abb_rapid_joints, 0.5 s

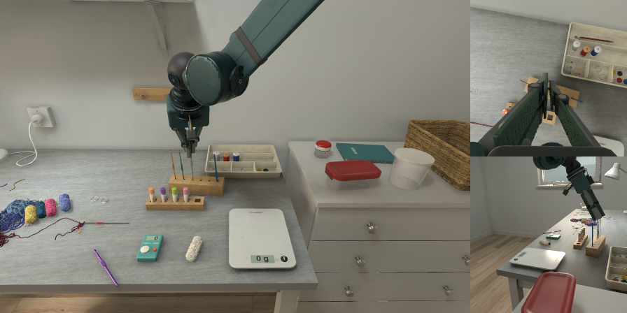R joints 83 42 135 -20 69 45, 53 -998 178, -27 -40 -88, -82 57 0, 3. Torso joints 193. Camera 500 -370 560, -64 -60 -48, -69 72 1
MoveAbsJ [83.2,42.0,134.9,-19.7,68.9,45.0], vmax, fine, tool0;
g_MoveTo 2.8;
Set_torso [192.5];

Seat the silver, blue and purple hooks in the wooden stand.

MoveAbsJ [84.2,39.7,135.5,-18.7,69.1,43.7], vmax, fine, tool0;
g_MoveTo 0.0;
